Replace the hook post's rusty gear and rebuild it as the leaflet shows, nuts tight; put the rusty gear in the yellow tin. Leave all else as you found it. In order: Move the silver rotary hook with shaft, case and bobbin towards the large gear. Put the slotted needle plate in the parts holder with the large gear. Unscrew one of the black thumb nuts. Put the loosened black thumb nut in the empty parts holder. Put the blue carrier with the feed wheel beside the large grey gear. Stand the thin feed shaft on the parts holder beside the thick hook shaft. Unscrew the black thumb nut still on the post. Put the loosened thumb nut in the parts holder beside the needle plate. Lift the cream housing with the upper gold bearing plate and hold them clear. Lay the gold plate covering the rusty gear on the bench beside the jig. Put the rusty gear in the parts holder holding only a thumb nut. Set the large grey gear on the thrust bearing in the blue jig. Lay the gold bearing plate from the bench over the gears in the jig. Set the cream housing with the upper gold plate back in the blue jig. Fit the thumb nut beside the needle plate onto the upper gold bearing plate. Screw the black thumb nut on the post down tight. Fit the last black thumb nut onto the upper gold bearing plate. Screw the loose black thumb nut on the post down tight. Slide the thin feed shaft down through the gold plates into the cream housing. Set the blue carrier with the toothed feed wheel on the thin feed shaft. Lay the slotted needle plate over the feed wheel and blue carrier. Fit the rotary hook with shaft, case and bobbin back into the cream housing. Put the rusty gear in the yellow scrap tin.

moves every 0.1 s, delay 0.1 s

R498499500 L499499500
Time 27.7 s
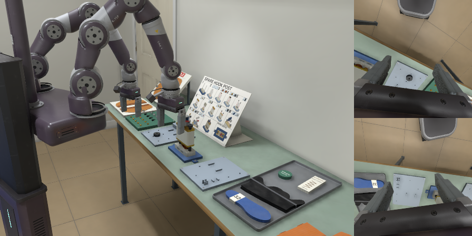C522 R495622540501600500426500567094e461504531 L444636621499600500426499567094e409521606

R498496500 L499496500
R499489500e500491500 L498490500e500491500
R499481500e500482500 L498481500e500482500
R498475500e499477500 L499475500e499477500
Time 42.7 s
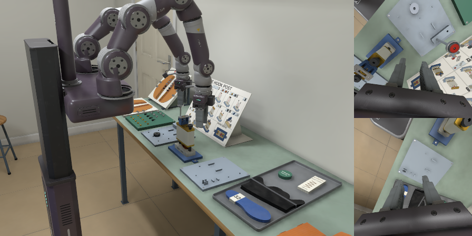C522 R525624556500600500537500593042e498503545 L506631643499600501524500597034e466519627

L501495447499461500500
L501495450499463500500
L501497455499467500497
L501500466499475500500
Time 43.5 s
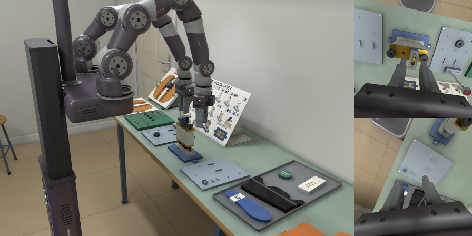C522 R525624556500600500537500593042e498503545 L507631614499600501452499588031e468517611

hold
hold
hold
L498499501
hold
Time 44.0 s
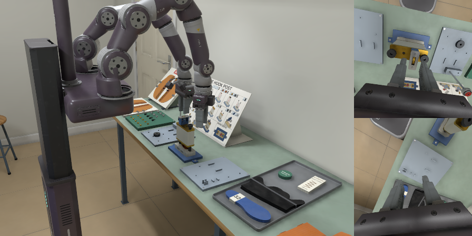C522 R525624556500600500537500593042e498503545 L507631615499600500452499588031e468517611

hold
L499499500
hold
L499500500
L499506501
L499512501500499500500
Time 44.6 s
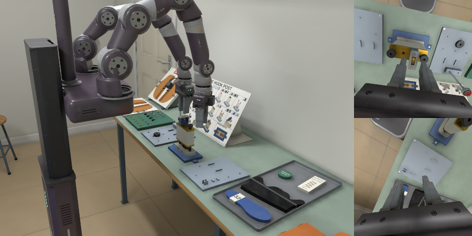C522 R525624556500600500537500593042e498503545 L507631615499600500452499588031e468518612

L498515501
L498513500
L499508500
hold
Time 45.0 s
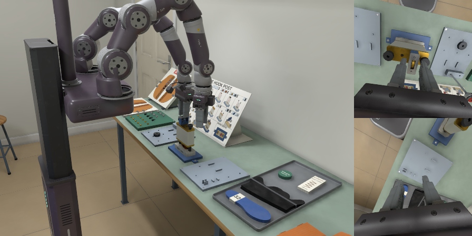C522 R525624556500600500537500593042e498503545 L507637615498600500451499587031e470522612

hold
L499499500500500499469
hold
L499499500
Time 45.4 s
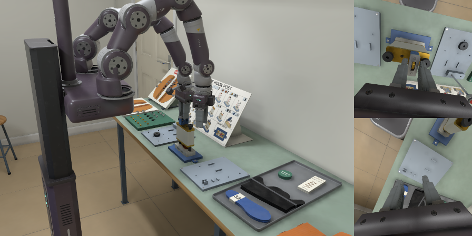C522 R525624556500600500537500593042e498503545 L507637615499600500451499587020e470522612

hold
hold
hold
hold
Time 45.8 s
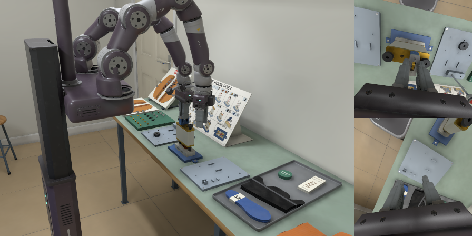C522 R525624556500600500537500593042e498503545 L507637615499600500451499587020e470522612

hold
hold
hold
hold
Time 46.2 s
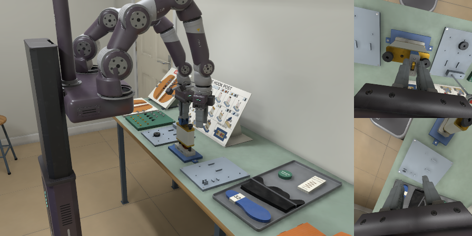C522 R525624556500600500537500593042e498503545 L507637615499600500451499587020e470522612

hold
hold
L499493500
L499486500
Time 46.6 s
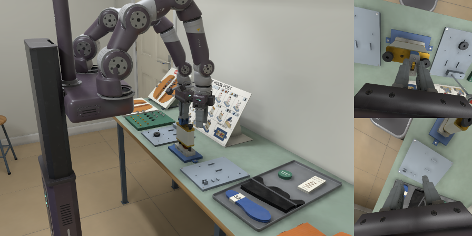C522 R525624556500600500537500593042e498503545 L507637615499600500451499587020e470521612

L498475500
L498469500
L498464500
L499463500
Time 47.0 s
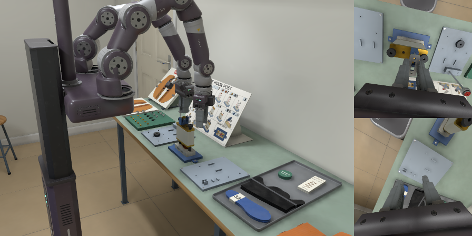C522 R525624556500600500537500593042e498503545 L507627615500600500451500587020e465513611

L499463500
L499462500
L498463500
L499462500
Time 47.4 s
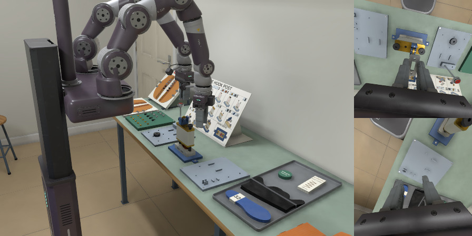C522 R525624556500600500537500593042e498503545 L507611615500600500451499587020e458503611

L499462500
L499465503
L501474517
L503486532
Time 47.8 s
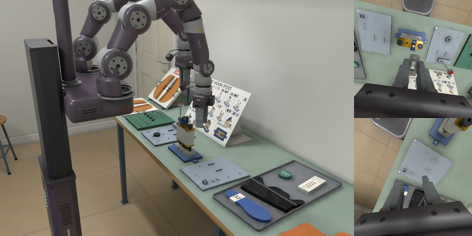C522 R525624556500600500537500593042e498503545 L507596617499600500451499587020e453497612

L502500546
R499500502 L498510553
R497501508 L491519553
R494502516500501500500 L485524550
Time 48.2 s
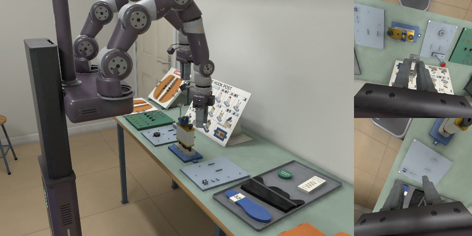C522 R525624556500600500537500593042e498503546 L508597635499600499451500587020e454500622

R491505528500502500500 L481527548
R489508539500503500500 L479528548
R488510546500503500500 L480528547
R487511550500503500500 L480529547
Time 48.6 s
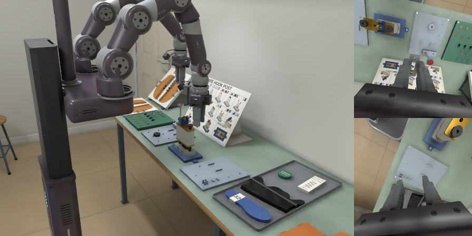C522 R522627569500600499540500592042e496507557 L500609654499600499451500587020e455506634

R486511551500503500500 L480529547502500500500
R487511550501503500500 L482528546
R487511548501503500500 L493525543
R488511543501503500500 L505523538
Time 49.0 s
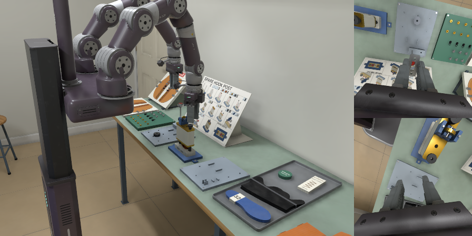C522 R517632590500600499544501590042e492513570 L493621674499600500451500587020e455515647

R492511530 L514516526
R496511516 L516509515
R498507505 L511503505
hold
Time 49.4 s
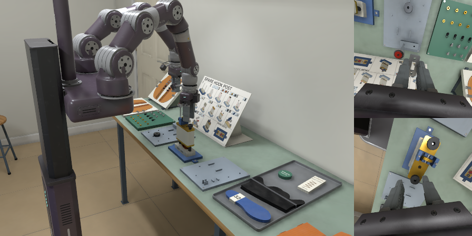C522 R514637602500600499546501589042e491519576 L498627685498600500451499587020e458524651

hold
hold
hold
hold
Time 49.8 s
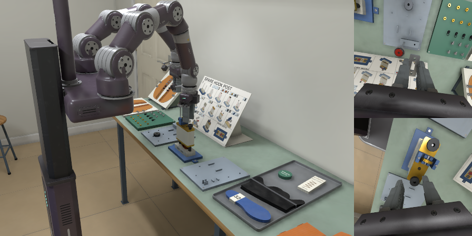C522 R513637602500600499546501589042e491519576 L498627684499600501451499587020e458524651

R501500499 L501500499
R501500498
L500499498
hold
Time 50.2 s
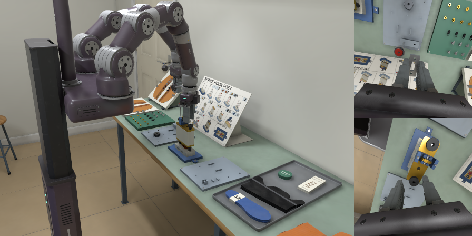C522 R514637602500600499546501589042e491519576 L499627684499600501451499587020e458524651

hold
hold
R503507498501500499500 L499502491
R506515497 L498507482
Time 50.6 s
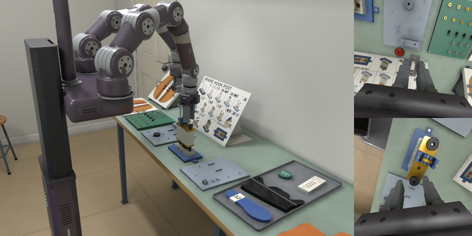C522 R514638602500600500546500589042e492520576 L499627683499600501451499587020e459524651

R505519497 L496513469
R501517498501500500500 L496518458
R499511498 L495522451
R499503498501500500460 L495524451
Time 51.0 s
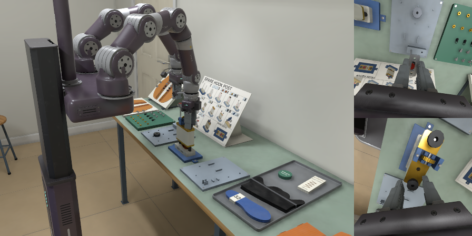C522 R516645601500600501546499589042e494525577 L498635668499600501451498587020e462524644

R499499499500500500460e501501499 L494530454499500500500e516512483
R499499499500500500460 L495537460
R499499499 L497545472
L497551482
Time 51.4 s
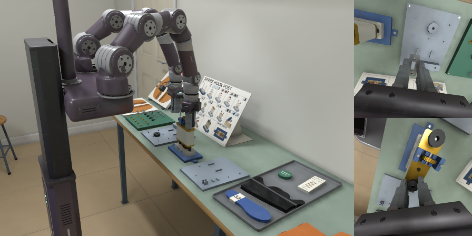C522 R516645601500600501546499589023e494525577 L497651652498600501451499587020e468532638

L498553492
L498554497
L499548499
L499539500
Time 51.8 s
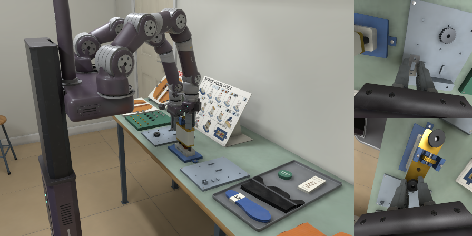C522 R516645601500600501546499589023e494525577 L496673650498600500451499587020e472552638

L499527500
L499516500
L499506500
L499501500500499500516
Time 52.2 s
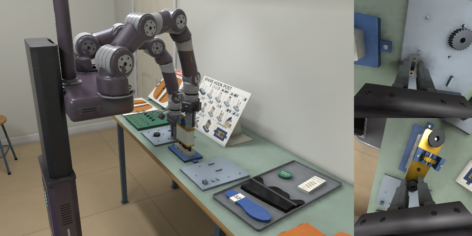C522 R516645601500600501546499589023e494525577 L496681650499600500451499587020e472560638

hold
hold
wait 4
R499499499500480500500
R499499499500459500500
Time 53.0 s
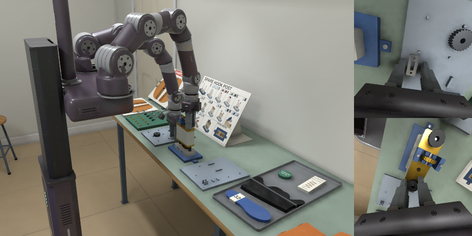C522 R516645601500600501544499590023e494526577 L496681650499600500451499587036e472560638

R499499499500450500500
R499499499500450500500
R499499499500449500500
R499499499500449500500
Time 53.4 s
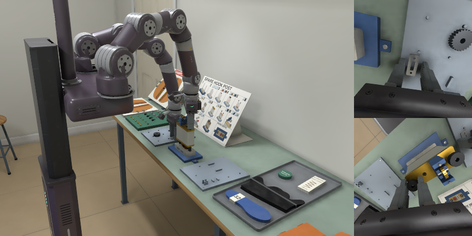C522 R516645601500600501475499597023e494526577 L496681650499600500451499587036e472560638

R499499499500449500500
R499499499500450500500
R499499499500449500500
R499499499500453500500
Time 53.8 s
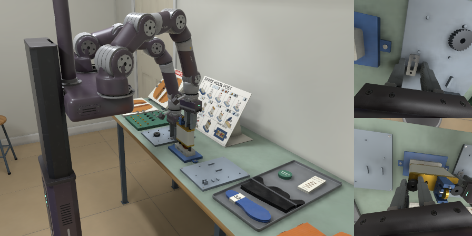C522 R516645601500600501416500555023e494526577 L496681650499600500451499587036e472560638

R499499499500470500500
hold
hold
hold
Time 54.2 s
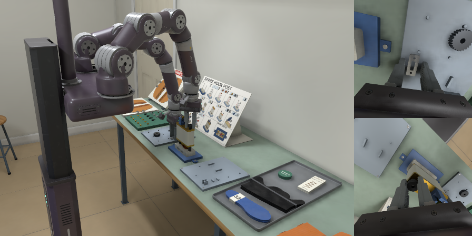C522 R516645601500600500402500522023e494526577 L496681650499600500451499587036e472560638

R499499499500500500512
hold
hold
hold
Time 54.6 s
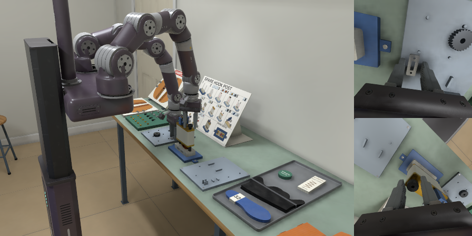C522 R516645601500600500402500522035e494526577 L496681650499600500451499587036e472560638

hold
R500499499
R501499495
R502499488
R504499484
R506499484
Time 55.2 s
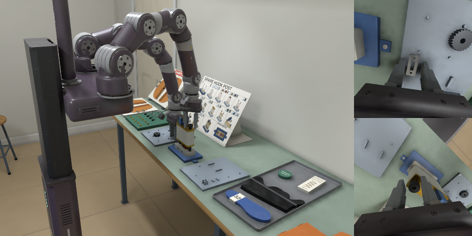C522 R516645598500600500402500522035e495525575 L496681650499600500451500587036e472560638

R509499488
R515499492
R518499499
R517499505
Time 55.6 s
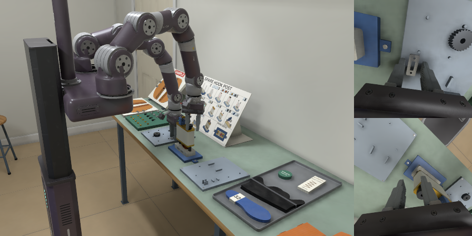C522 R520645594500600500402500521035e498525573 L496681650499600500451499587036e472560638

R513499511
R510499518
R504499521
R501499519
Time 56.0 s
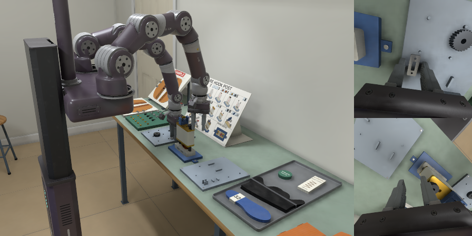C522 R525645598500600500402500521035e499528574 L496681649499600500451499587036e472560638

R499499516
R495499515
R489499513
R482499508
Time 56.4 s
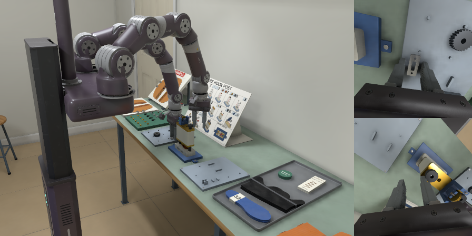C522 R526645604501600500402501521034e497529577 L496681649499600500451499587036e472560638

R481499501
R483500494
R486500487
R490500481
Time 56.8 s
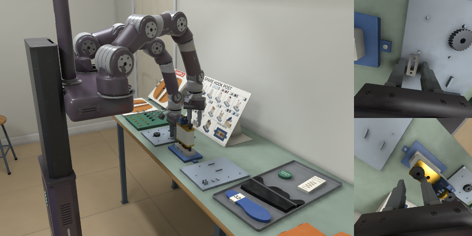C522 R519645606501600501402501522035e494527578 L496681650499600500451500587036e472560638

R495499480 L500501499
R496499482
R499499484
R504499484
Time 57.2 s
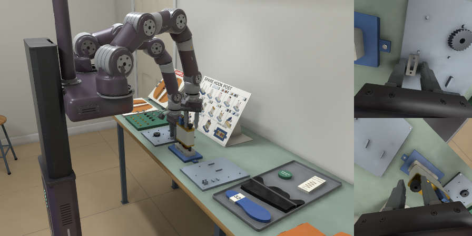C522 R517645598500600501402500522035e495525575 L496681650499600500451499587036e472560638

R509499487
R516499491
R518499498
R517499505
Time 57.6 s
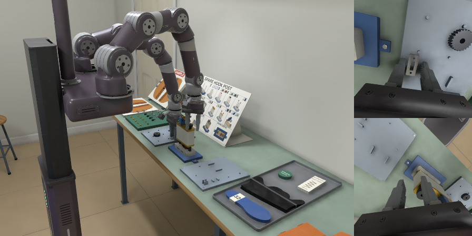C522 R520645594500600500402500521035e498525572 L496681650499600500451499587036e472560638

R513499511
R509499518
R504500520
R502500519 L499501500500501500500
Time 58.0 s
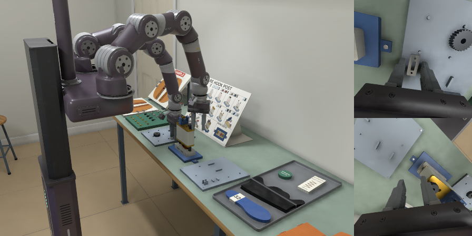C522 R525644598500600500402500521034e499527574 L496681650499600500451499587036e472560638

R499500517
R495499515
R489499512
R483500508
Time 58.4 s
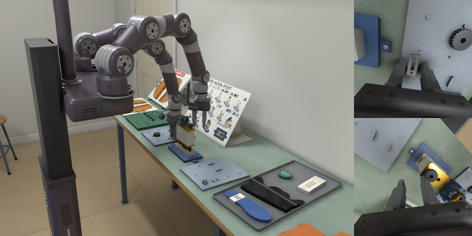C522 R525644604501600500402501521034e497529577 L496681650499600500451499587036e472560638

R481500501
R482500494
R486500487
R490500481
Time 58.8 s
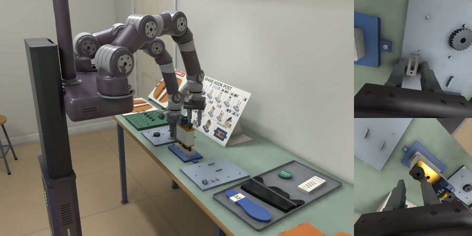C522 R519644606501600501402501522035e494527578 L496681650499600500451500587037e472560638

R495499481
R496499482
R499499483
R504499484
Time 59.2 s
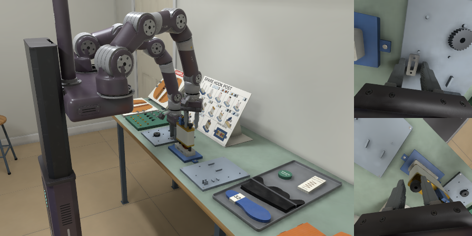C522 R517644598500600501402500522035e495524575 L496681650499600500451499587036e472560638

R509499488
R515499492
R518499498
R517499505
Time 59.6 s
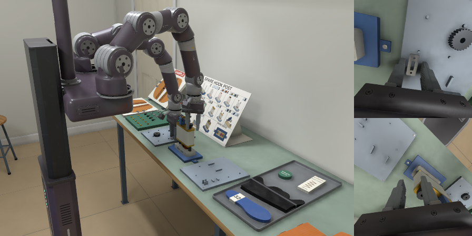C522 R520644594500600500402500521035e498525572 L496681650499600500451499587036e472560638

R513499511
R509499517
R504499520
R502499519
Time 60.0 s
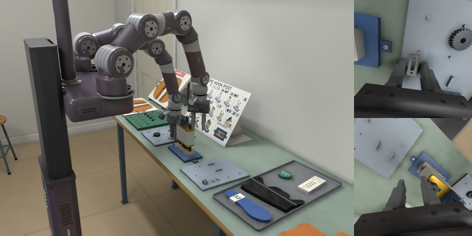C522 R525644598500600500402500521035e499527574 L496681650499600500451499587036e472560638

R499500516
R495500514
R489500511
R484500507
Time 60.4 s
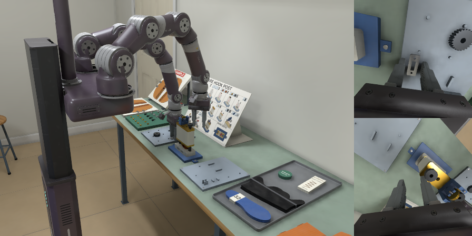C522 R525644605501600500402501522035e497528577 L496681650499600500451499587036e472560638

R483500500
R484500494
R487500488
R491500483
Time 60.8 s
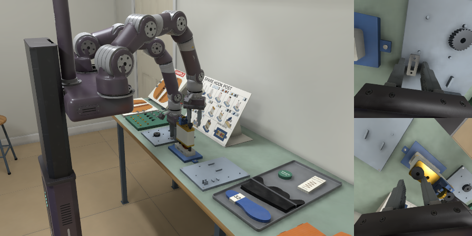C522 R519644605501600501402500522035e494526578 L496681650499600500451500587036e472560638

R495499487
R494500494
R494500499
R496499500
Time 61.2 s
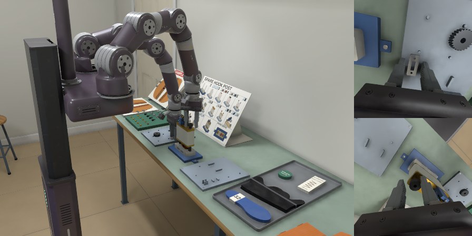C522 R516644601500600500402500522035e494525577 L496681650499600500451499587036e472560638

hold
hold
R500499500500500500465
hold
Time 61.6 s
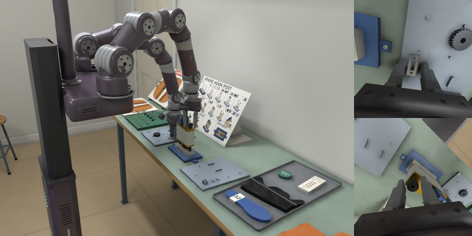C522 R516644601500600500402500522032e494525577 L496681650499600500451499587036e472560638

hold
hold
R499500499
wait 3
R499497500
R499496500
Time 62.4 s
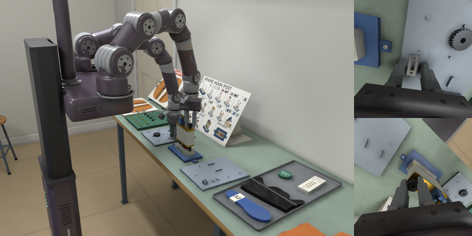C522 R516644601500600500402500522023e494525577 L496681650499600500451499587036e472560638

R500496500
hold
hold
R499499499
R499498499
